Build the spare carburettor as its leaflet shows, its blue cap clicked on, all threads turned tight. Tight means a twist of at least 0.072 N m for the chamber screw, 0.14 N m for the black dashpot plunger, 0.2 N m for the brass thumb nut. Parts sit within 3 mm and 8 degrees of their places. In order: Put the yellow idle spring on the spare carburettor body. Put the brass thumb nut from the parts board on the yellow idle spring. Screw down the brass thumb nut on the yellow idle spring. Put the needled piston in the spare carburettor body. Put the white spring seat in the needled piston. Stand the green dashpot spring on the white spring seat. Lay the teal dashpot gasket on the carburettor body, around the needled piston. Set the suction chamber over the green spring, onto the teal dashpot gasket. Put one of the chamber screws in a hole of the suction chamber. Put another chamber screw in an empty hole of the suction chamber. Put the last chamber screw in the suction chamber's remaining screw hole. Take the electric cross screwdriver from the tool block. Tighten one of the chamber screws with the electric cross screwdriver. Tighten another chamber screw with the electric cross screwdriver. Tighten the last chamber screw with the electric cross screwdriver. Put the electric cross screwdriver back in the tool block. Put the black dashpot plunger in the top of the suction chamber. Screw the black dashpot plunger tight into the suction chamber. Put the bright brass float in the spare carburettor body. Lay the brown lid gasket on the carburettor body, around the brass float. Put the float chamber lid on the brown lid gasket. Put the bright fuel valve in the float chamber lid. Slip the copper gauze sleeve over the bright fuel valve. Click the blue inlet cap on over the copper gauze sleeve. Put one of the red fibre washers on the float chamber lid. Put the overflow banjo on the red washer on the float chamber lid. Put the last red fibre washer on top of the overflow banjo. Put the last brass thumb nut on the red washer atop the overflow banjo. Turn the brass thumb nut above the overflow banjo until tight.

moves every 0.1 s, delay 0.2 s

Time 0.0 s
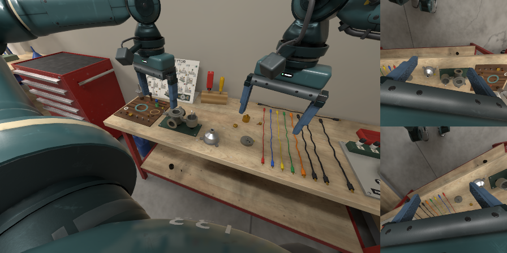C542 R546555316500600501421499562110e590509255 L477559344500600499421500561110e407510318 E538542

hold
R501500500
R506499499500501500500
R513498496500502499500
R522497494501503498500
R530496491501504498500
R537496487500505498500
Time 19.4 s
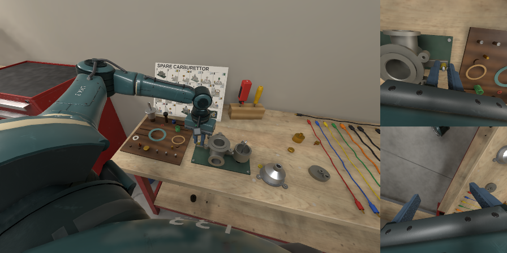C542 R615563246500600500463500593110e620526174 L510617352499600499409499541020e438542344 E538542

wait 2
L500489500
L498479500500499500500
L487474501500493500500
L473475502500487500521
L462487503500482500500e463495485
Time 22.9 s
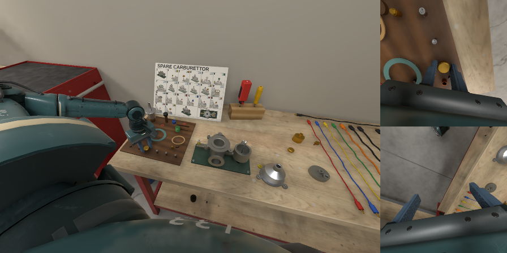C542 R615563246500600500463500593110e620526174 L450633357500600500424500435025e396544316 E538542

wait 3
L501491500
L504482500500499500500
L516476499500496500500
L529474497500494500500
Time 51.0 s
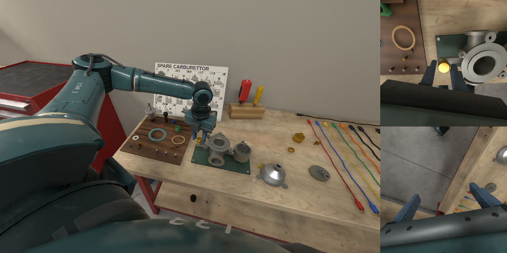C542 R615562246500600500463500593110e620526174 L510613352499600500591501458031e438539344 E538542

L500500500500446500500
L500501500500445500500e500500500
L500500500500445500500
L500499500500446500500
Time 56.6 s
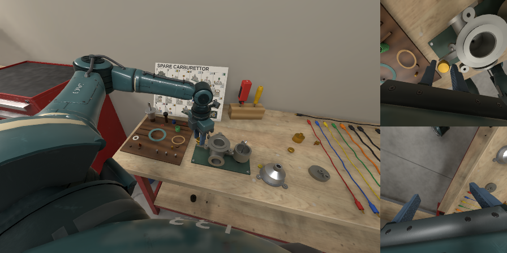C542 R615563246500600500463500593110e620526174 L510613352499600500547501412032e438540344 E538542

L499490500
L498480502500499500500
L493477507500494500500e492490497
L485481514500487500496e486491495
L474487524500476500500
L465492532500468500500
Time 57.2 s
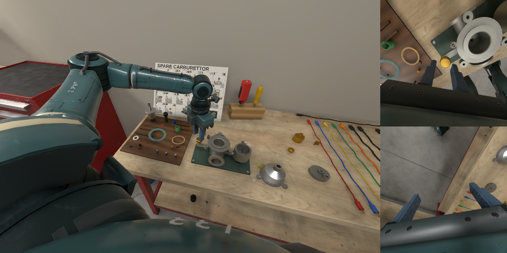C542 R615563246500600500463500593110e620526174 L509606353499600500550501414032e436537343 E538542

L461494536500465500500
L460494536500465500500
L461494536500465500500
L461494536501464500500
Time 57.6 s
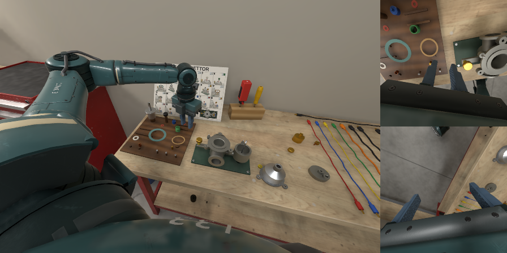C542 R615563246500600500463500593110e621526173 L495602366499600500582501443028e426537339 E538542

L460494536501464501500e490498494
L461494536500465501500e494497496
L461494536500465500500e497498498
L461494536500465500500
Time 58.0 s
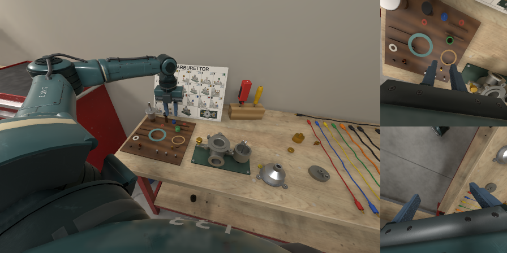C542 R615563246500600500463500593110e621526174 L478599382499600500600501494028e419538336 E538542

L461494536501465500500
L462494536501465500500
L464495533500465501500
L469498529500468501500
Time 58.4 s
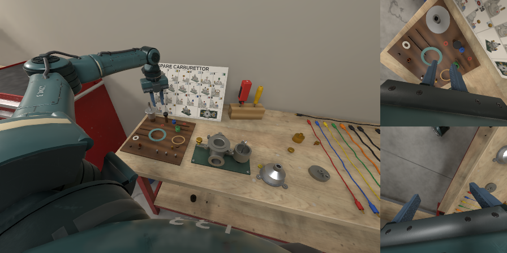C542 R615563246500600500463500593110e620526174 L461596398499600500589501546028e419537336 E538542

L479506520501480500500
L488513511
L495510505
hold
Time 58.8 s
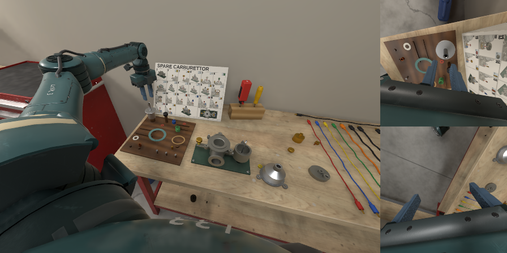C542 R615563246500600500463500593110e620526173 L448596410499600500560501580028e424538339 E538542

L501500500
L501500500500500501500
hold
hold
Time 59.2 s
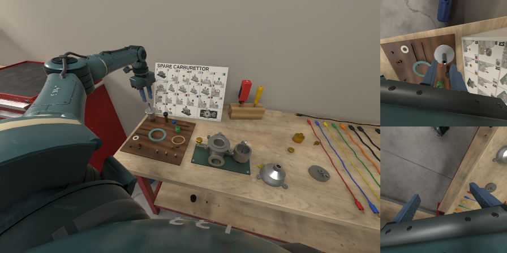C542 R615563246500600500463500593110e620526174 L446599411499600500560500580028e425539339 E538542

L500509500
L500518501500500499500
L500522501
L500520501
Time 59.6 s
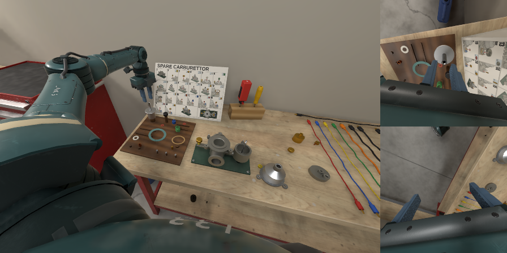C542 R615563246500600500463500593110e620526174 L446600412499600500560501580028e426539340 E538542

L500518500
Re500500501 L500516500e504502502
L500510500
L500503501
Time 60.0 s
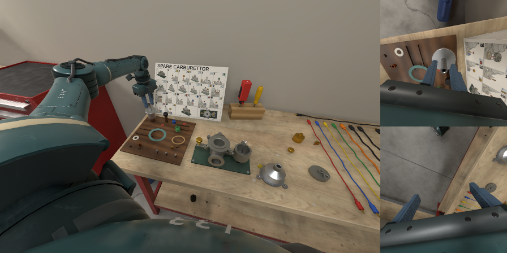C542 R615563246500600500463500593110e620526174 L447609412499600500560500580028e427542340 E538542

hold
L500500500500500500471
hold
hold
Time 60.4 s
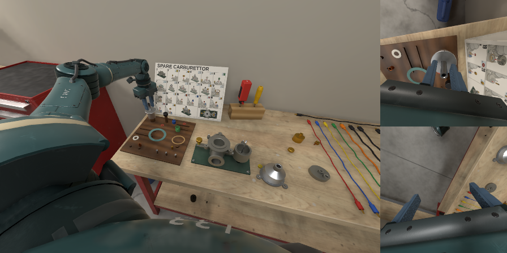C542 R615563246500600500463500593110e620526174 L446611412499600500560500580028e428542340 E538542

hold
hold
hold
hold
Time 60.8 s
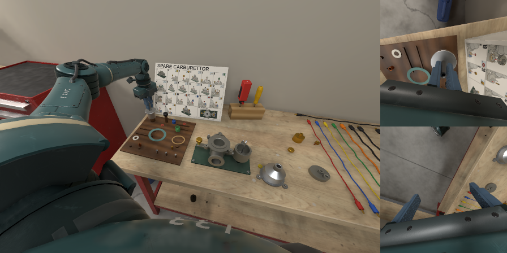C542 R615563246500600500463500593110e620526174 L446612412499600500560500580013e428542340 E538542

hold
L500489500
L500477500
L500465500
L502458498
L507458494
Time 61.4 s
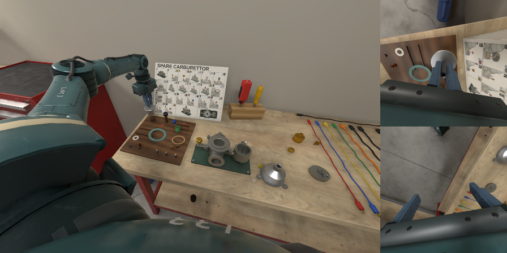C542 R615563246500600500463500593110e620526173 L446605412499600500560500580013e427541340 E538542

L515463488
L527475479
L537487472e490494494
L542493468e494496497
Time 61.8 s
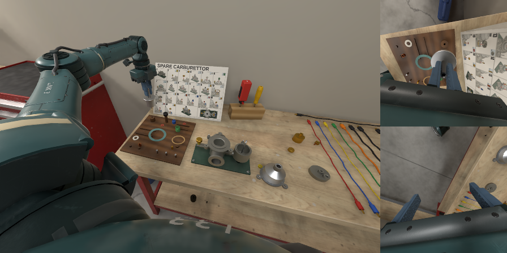C542 R615563246500600500463500593110e621526174 L451588408499600501560500580013e424536338 E538542

L543494467e498496499
L543494467
L543494468
L543493468
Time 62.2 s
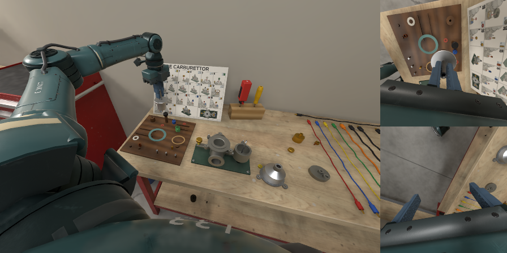C542 R615563246500600500463500593110e621526174 L469585394499600501560500580013e421534336 E538542

L542493467
L542494467499501500500e515491506
L542494468
L542493468499500500500
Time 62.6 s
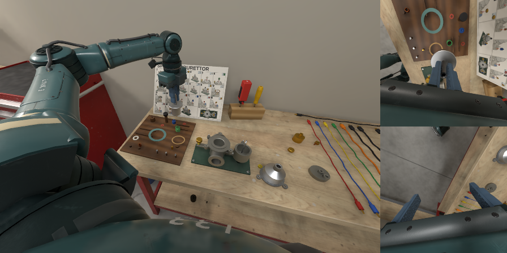C542 R615563246500600500463500593110e621526174 L487583380499600501560500580013e424533338 E538542

L542494467
L542496467
L542498468e529491507
L543500468499500499500e532490506
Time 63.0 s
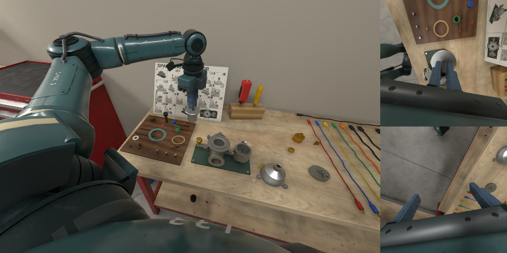C542 R615563246500600500463500593110e620526174 L506580366499600500560501580013e433529341 E538542

L542503468e533493505
L537511471e533499505
L530518477e528503504
L517522487e516507503
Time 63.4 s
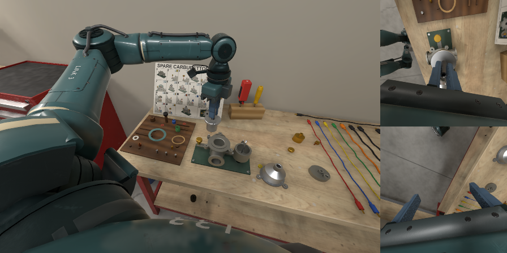C542 R615563246500600500463500593110e620526174 L524581352499600499560501580013e447525344 E538542

L505522496e506509502
L499513500e501506501
L499504500e500501500
hold
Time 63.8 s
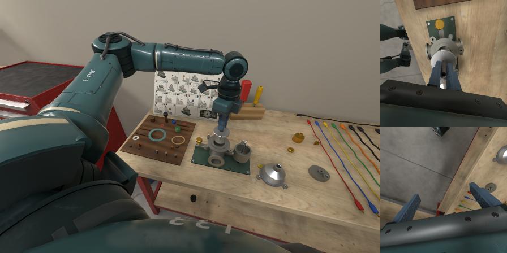C542 R615563246500600500463500593110e620526173 L530591347499600499560501580013e455528345 E538542

hold
L500501502
L500504503501500500500
L499507502
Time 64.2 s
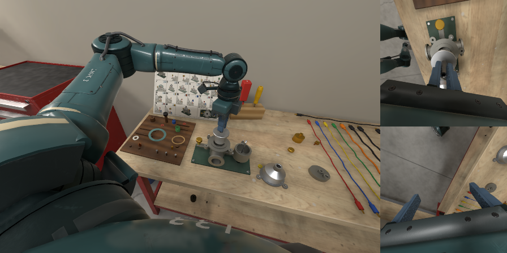C542 R615563246500600500463500593110e620526174 L530591347499600499560501580013e455528345 E538542

L500509500
L500513500
L500516500
L500516500
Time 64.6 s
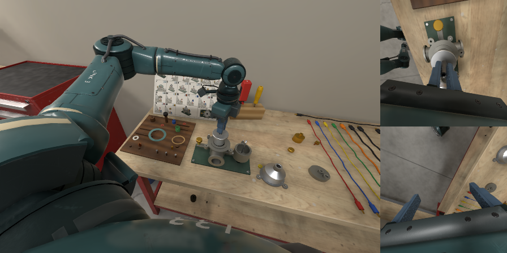C542 R615563246500600500463500593110e620526174 L530595347500600500560500580013e455530346 E538542

L500514500
L499513500
L499511500
L499506500
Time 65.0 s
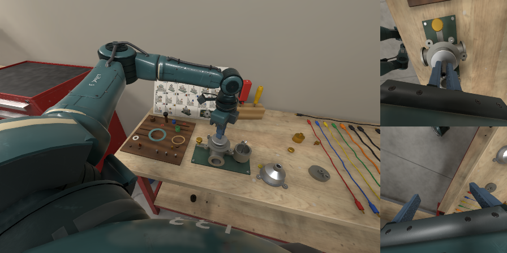C542 R615563246500600500463500593110e620526174 L530602347500600500560500580013e456533346 E538542

hold
hold
L500500500500500500510
L500500500500500500508
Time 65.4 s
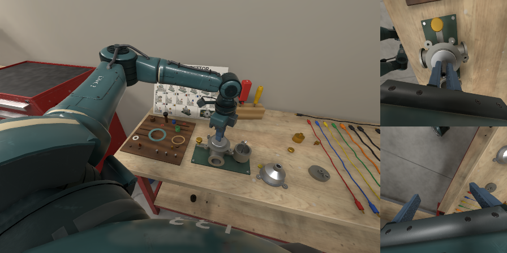C542 R615563246500600500463500593110e620526174 L530604347500600500560500580013e456534346 E538542

hold
L500500500
hold
hold
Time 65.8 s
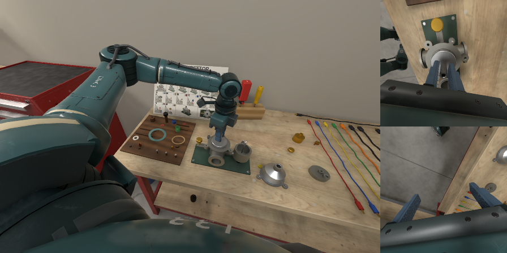C542 R615563246500600500463500593110e620526174 L530604347500600500560500580021e456534346 E538542

L500490500
L499478501
L493468502500501500500e491483497
L485465504500503500524
L470477508500505500500
L456495512500507501500
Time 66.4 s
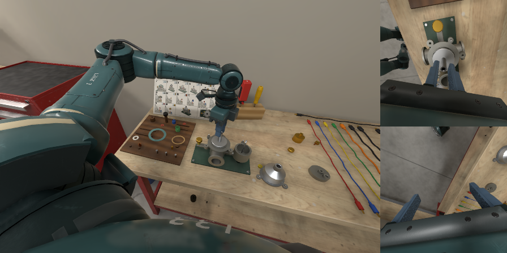C542 R615563246500600500463500593110e620526174 L528596348500600500561500579021e454530346 E538542

L451508515500510501500
L452515514500513500500
L453519514500513500500
L452519514500512500500e462510484
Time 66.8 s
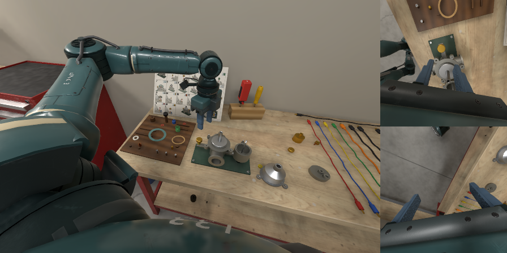C542 R615563246500600500463500593110e621526174 L512591353500600500569500572045e438531343 E538542

L452519514500511501500
L452519514501511500500
L452519513501511500500
L452519513500511501500
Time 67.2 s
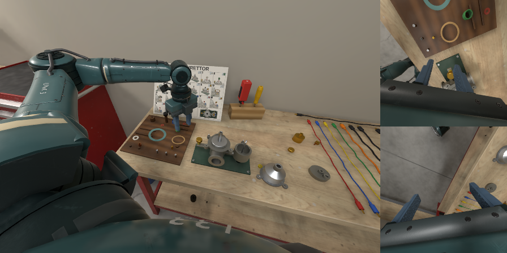C542 R615563246500600500463500593110e620526174 L491599359500600500581500558045e420536336 E538542

L452519514500511501500
L452519514500511500500
L452519514501511500500
L452519514501511501500
